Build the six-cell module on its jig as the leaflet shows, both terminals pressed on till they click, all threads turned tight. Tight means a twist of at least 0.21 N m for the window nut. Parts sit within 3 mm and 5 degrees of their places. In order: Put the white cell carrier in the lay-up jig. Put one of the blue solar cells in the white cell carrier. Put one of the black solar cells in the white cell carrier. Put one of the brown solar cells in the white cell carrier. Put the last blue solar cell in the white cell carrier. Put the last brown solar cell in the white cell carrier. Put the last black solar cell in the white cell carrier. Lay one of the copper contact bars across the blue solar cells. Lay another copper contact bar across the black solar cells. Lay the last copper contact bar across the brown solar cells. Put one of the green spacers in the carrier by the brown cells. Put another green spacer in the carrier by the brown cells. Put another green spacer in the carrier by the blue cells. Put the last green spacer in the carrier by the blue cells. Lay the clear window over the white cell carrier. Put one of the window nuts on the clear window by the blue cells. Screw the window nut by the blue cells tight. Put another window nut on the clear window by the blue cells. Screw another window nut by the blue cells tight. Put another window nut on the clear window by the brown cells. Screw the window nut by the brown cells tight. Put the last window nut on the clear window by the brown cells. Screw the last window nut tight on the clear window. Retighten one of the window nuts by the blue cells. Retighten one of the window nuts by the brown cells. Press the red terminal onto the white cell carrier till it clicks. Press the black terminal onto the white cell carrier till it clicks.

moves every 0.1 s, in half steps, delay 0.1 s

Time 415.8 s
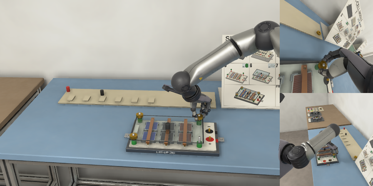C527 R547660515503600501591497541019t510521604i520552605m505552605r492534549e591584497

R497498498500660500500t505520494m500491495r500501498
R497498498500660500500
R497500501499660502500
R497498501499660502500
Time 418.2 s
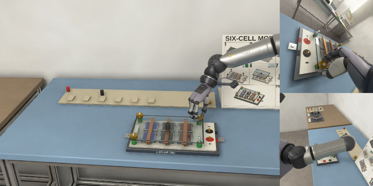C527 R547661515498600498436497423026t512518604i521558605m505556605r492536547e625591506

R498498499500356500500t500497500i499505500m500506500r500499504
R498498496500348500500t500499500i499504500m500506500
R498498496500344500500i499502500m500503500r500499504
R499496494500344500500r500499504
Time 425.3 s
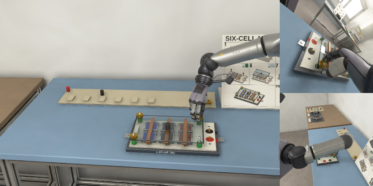C527 R547661515499600497463497407026t512520604i520559606m504558605r492537546e616592505

R499498497500356500500t500496500i500504500m500505500r500499504
R498498496500348500500m501505500r500497505
R498498496500346500500r500498506
R498498496500352500500r500499505
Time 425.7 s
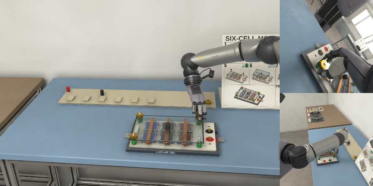C527 R547661515500600497532497405033t512517604i519563606m505562605r492534551e596596500

R498496496501390498500r500500504
Ri500499500
Rm500499500
R499498497
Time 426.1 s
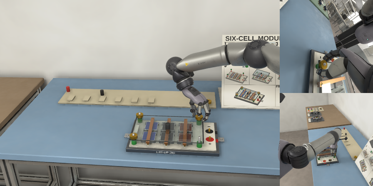C527 R547661515502600497571496430034t514516604i519562606m505563605r492534555e588596497

Rt498502500
Rt497502500m500499500
hold
hold
Rt496502500
hold
hold
Rt495503499
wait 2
R498498492t498502500i500494500m500495500
R498498489t499501500
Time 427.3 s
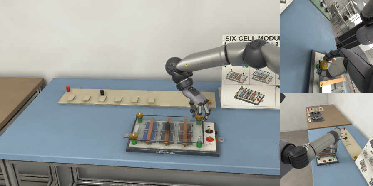C527 R547661515502600498572497430032t514517605i519562606m505561605r492534555e588596496

Ri500494500m500495500
Ri500494500m500500499
Rt497506499i500498499m500499499
Rt498517497i499493498m500494498r500500499
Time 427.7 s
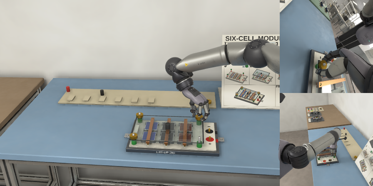C527 R547661514502600498572497430029t516515605i520555606m505557605r492534555e588596497

R499498494500504500500t499528491i498488495m500488496r500500497
R499498494500510500500t500536486i498484494m499485494
R499498494500514500500t498532487i498484494r500500498
R496498495499516502500t495529488i498483494m499485493r500500498
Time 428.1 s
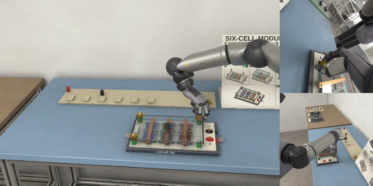C527 R547661515502600498569497428016t520525603i520553605m504553604r492534552e589596497

R497498493500516500500t495526489m500484493r500500498
R497498493500518500500r500500498
R496498492500518500500t496527488m500485493r500500498
R495498494500518500500
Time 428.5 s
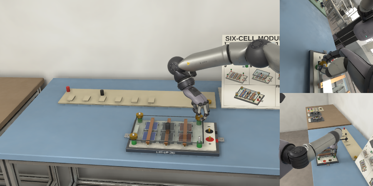C527 R548661514502600498562497422016t519524604i520552605m505553604r492534550e590596498

R495498494499518502500t496528488r500501498
R495498494499518502500
R495498494499518502500
R495498494500518500500
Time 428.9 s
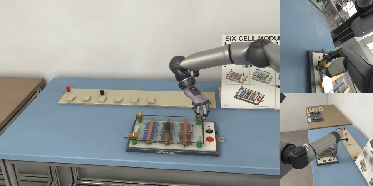C527 R548661515502600497555497416016t518524604i520552605m504553604r492535548e591596498

R495498494500518500500r500501499
R495498494500518500500
R495498494500518500500
R495498494499518502500
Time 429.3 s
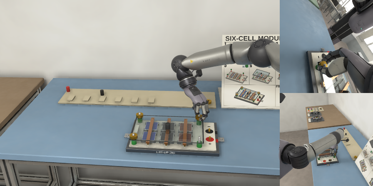C527 R548661514502600497547497412016t517524604i520552605m504553604r492536547e593596499

R495498494499518502500
R495498494499518502500
hold
R495498494500508500500
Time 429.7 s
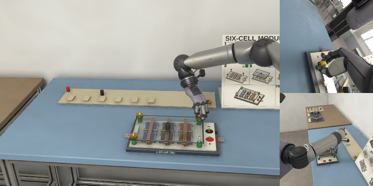C527 R548661514501600497539496408017t517523604i520551605m504553604r492536547e594596500

hold
hold
hold
R493498493500506500500
R493498493500512500500
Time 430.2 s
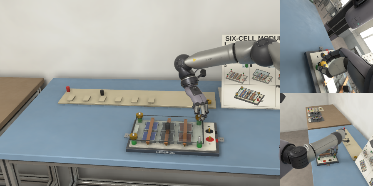C527 R548661514502600497538496407017t516523604i520551605m504553604r492536547e595596500

R493498493500518500500
R495498494499520502500
R495498494499520502500
R493498493499520502500
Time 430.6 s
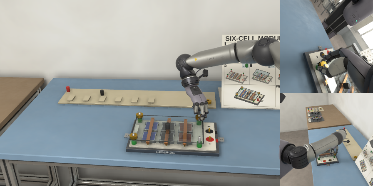C527 R548661514501600497529496404017t516523604i520551605m505553604r492536547e597596501

R492498494500520500500
R492498494500518500500
R492498494500514500500
Rt501529488i498487495m500484492
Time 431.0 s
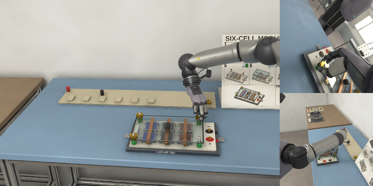C527 R548661514501600497520496402017t515523604i520551605m505554604r492536547e598596501

hold
hold
hold
R493498495499506502500
R493498495499510502500
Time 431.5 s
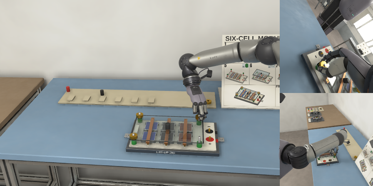C527 R548661514501600496518496402017t516523604i521551605m506554604r492536547e599596502

R493498495499514502500
R493498495502516501500t502530487i497486494
R493498495502516501500
R493498495500516500500
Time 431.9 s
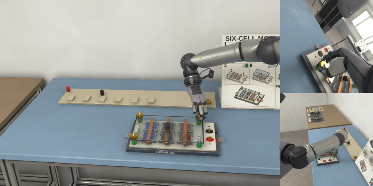C527 R548661514501600497511497401017t516523604i521550605m507554604r492536547e601595502

hold
hold
hold
hold
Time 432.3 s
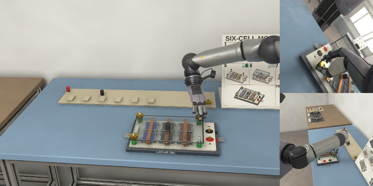C527 R548661514501600496507496400017t516523604i521550605m507554604r492536547e602595503

Rt501516495i498493497m499491496
Rt500501500i500499500m500499500
Rt500499500i500502500m500501500
Rt500498500i500503500m500503500
Rt499498500i500503500m500504500
R499498497t498495500i500508500m500506500r500499502
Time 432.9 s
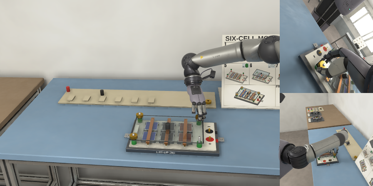C527 R547661514501600496507496400024t516519604i522554605m507556605r492536547e601595502

Rt497496500i499509500m499505500r500499504
Rt497498500i499506500r500498505
Rt498500500i499502500r500499505
Rt499501500i499500500r500499504
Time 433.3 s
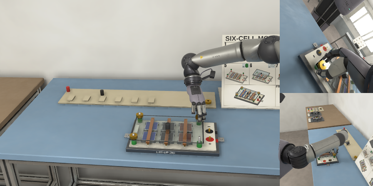C527 R547661514500600496506496400034t513515604i521562605m506562605r492534552e602595503

Rr500500503
hold
hold
R498498499
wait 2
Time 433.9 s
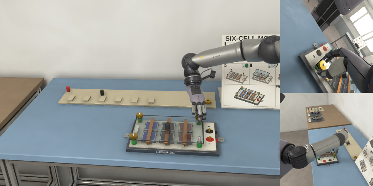C527 R547661514500600496506496400033t513516604i520562605m506562605r492534555e601595502

hold
hold
R501472498
R503446499502496501500
R509422508502474501500
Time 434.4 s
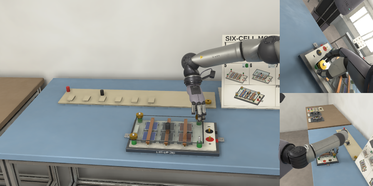C527 R547659514500600496506496400033t513516604i520562605m506562605r492534555e602594503

R516420519502448501500
R522440532500422500500
R526466540500406500500
R531486543501396498500
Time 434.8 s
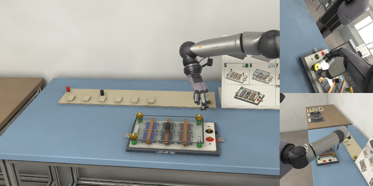C527 R549648518500600497533497406033t513516604i520562605m506562605r492534555e597590501

R533496544501392498500
R533498544501390498500e473476483
R531498546501390498500e483462486
R530496548501390498500e498454492
